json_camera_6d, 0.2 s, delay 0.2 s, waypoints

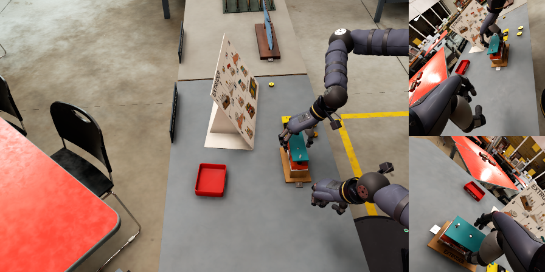R 324 32 1334, 7 71 70, -100 5 5, 63, tips 15 8 125, 24 86 126, 6 86 126, -10 40 66, -21 39 59. L 351 199 1089, 8 71 70, 65 50 -58, 13, tips 18 -27 106, 17 -67 107, 6 -44 74, -10 -40 66, -22 -39 60. Base. Camera 1923, -7 -71 -70
{"right": {"position": [0.324, 0.032, 1.334], "rotation": [0.002, 0.698, -0.716, -0.997, 0.053, 0.048], "gripper": 0.063, "thumb": [0.015, 0.008, 0.125], "index": [0.024, 0.086, 0.126], "middle": [0.006, 0.086, 0.126], "ring": [-0.010, 0.040, 0.066], "little": [-0.021, 0.039, 0.059]}, "left": {"position": [0.351, 0.199, 1.089], "rotation": [0.756, -0.498, 0.425, 0.650, 0.496, -0.576], "gripper": 0.013, "thumb": [0.018, -0.027, 0.106], "index": [0.017, -0.067, 0.107], "middle": [0.006, -0.044, 0.074], "ring": [-0.010, -0.040, 0.066], "little": [-0.022, -0.039, 0.060]}, "base": [0.000, 0.000, 0.000]}

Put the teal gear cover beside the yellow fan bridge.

{"right": {"position": [0.324, 0.031, 1.333], "rotation": [0.006, 0.699, -0.715, -0.998, 0.054, 0.044], "gripper": 0.051, "thumb": [0.015, 0.015, 0.125], "index": [0.024, 0.082, 0.126], "middle": [0.006, 0.078, 0.126], "ring": [-0.010, 0.040, 0.066], "little": [-0.021, 0.039, 0.059]}, "left": {"position": [0.351, 0.199, 1.090], "rotation": [0.756, -0.498, 0.425, 0.650, 0.496, -0.576], "gripper": 0.013, "thumb": [0.018, -0.027, 0.106], "index": [0.018, -0.067, 0.108], "middle": [0.006, -0.044, 0.074], "ring": [-0.010, -0.041, 0.066], "little": [-0.021, -0.039, 0.060]}, "base": [0.000, 0.000, 0.000]}
